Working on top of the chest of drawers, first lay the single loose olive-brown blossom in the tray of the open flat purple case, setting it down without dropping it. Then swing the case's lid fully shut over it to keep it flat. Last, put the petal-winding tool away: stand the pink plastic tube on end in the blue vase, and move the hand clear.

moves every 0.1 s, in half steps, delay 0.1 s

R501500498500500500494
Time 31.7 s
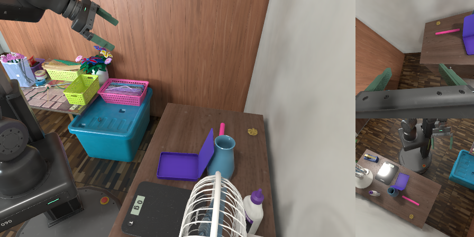C540 R445570438570566529503538407110e368502343

R512506495498502501500
R529516491493504502483
R551530488489506503500
R571542483487506503475
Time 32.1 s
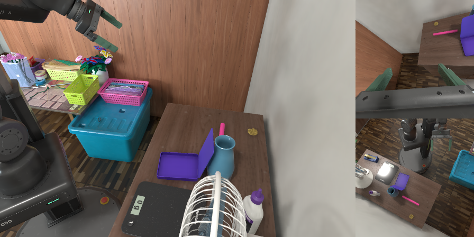C540 R450572437569568525500535406096e368502345

R584548481484508504500
R588550480484508506490
R588550480484506506500
R589550478486504507490
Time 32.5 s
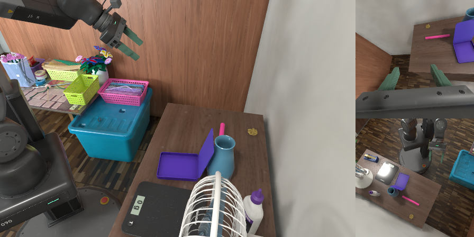C540 R468583433567573513494523403072e374502360

R586550479488504505500
R586550479490504506494
R588548482490502506500
R588548482491500504500
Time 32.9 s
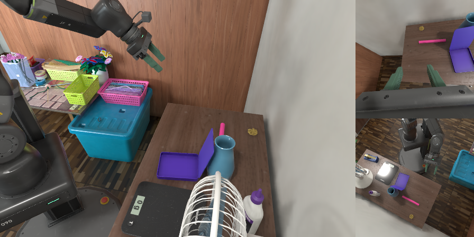C540 R487594429564577505491514401056e387504373

R588548482493498502500
R588548482495498503500
R588548482495498503500
R587548483496498501500
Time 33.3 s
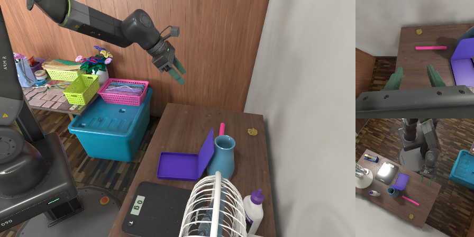C540 R506605425561579501491509401056e403509383

R587548483496496501500
R587548483496496501500
R587548483496494499500
R589546484499494498500
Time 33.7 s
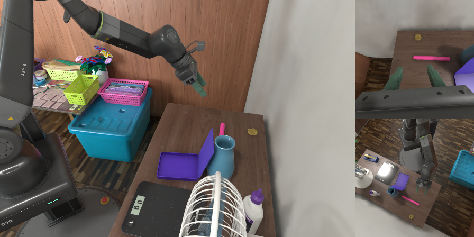C540 R526616422560580500494505400056e419518389

R589546484499494496500
R587548485499494496500
R587548485498492493500
R587548485498492493500
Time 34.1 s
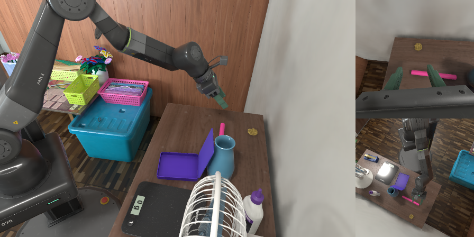C540 R545627419561579502499504400056e435529392

R587550485498492493500
R586552487498492491500
R580550488498490491500
R569546489498490491500
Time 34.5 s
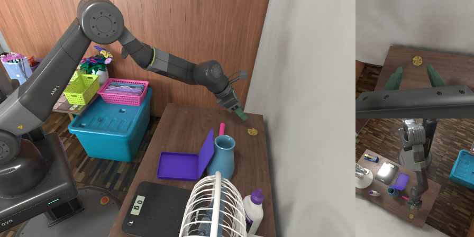C540 R564639416565576504505501400056e450544393

R550540492500492494500
R530530495499494496500
R513516497
R502506501
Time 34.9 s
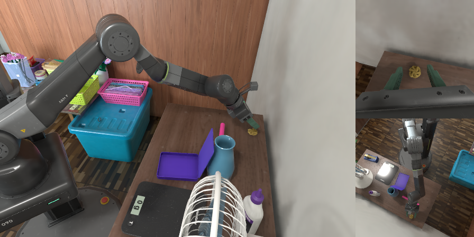C540 R574647414567574507511500401056e458555393

hold
hold
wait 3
R498496499
hold
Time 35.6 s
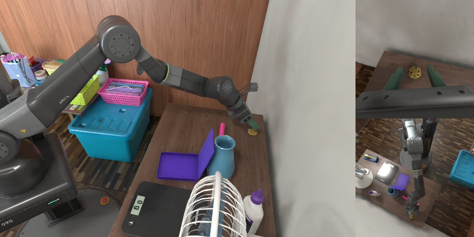C540 R574648415567573507511500401056e459556393

hold
R498502499
R504518501
R510536501
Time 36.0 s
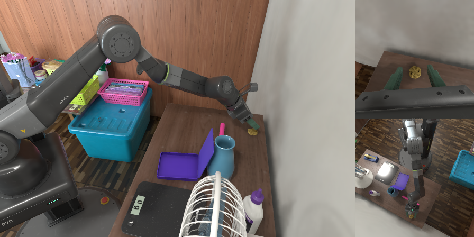C540 R574648415567573507511500401056e459556393

R514544502
R512540503
R506532502
R502524501
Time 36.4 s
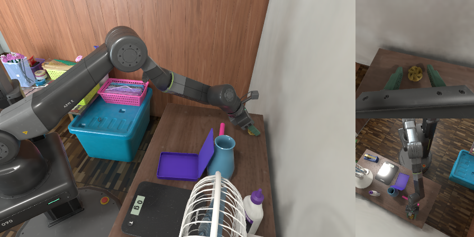C540 R577657415567574507511500401056e462563394

R500512500
R498504499
hold
R497500497500500500468
hold
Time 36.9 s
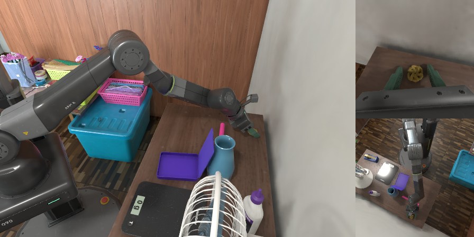C540 R578660416567573507511500401056e463566394

R498498499
hold
hold
hold
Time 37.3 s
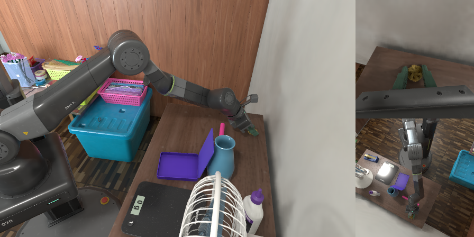C540 R577660416567574507511500401030e463566394

hold
hold
R487480509501502498500
R473462518502504499500
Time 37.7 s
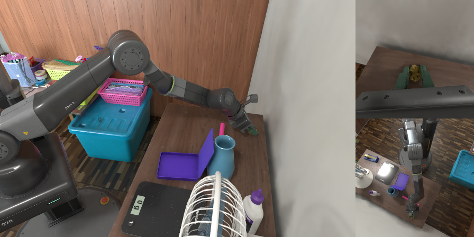C540 R577660416567574507511500401026e463566394

R446448515501508502500
R421450502500514506500
R405458485500518508500
R398470469500518508500
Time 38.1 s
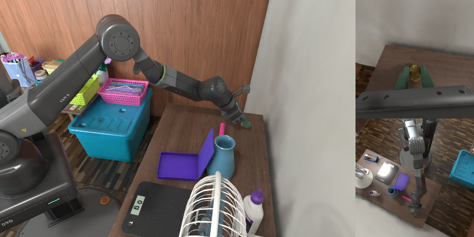C540 R567651418567574504504501400025e456554395

R398482457497520510500
R397490450497520510500
R400496447498520508500
R401498443496520507500
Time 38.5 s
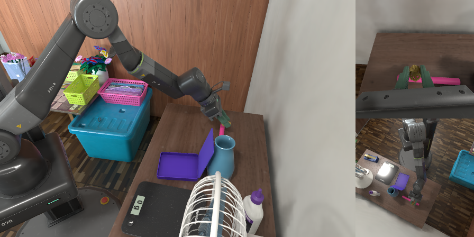C540 R545646410562578494490500401025e445538392

R402502439496518507500
R403504437497518505500
R406504434497520503500
R408504433499522502500
